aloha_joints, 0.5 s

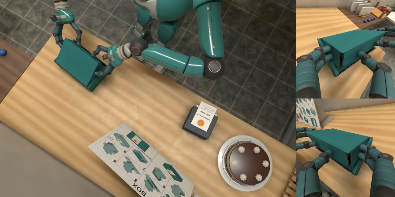R joints 46 53 -35 117 -121 51 -61, 517 -78 122, 54 64 -55, 61 -75 -26, 64, tips 0 -41 146, 12 42 147, -12 38 146. L joints 60 64 -58 124 -141 42 -27, 504 77 119, 62 -56 -55, -51 -82 25, 64, tips 0 39 145, 12 -44 146, -12 -41 147. Torso joints 482. Base. Camera 618 508 1105, -15 -15 -98, -68 74 -1
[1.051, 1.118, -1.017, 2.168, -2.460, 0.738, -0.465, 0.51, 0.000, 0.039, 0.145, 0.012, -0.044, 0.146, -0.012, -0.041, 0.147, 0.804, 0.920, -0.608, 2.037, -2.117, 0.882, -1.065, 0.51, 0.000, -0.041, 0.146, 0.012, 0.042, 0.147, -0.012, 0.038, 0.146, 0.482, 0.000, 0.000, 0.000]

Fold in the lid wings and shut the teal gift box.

[1.085, 1.100, -1.064, 2.176, -2.489, 0.794, -0.470, 0.39, 0.000, 0.036, 0.145, 0.012, -0.036, 0.146, -0.012, -0.039, 0.147, 0.817, 0.911, -0.643, 2.053, -2.182, 0.922, -1.060, 0.39, 0.000, -0.040, 0.146, 0.012, 0.030, 0.146, -0.012, 0.039, 0.147, 0.482, 0.000, 0.000, 0.000]
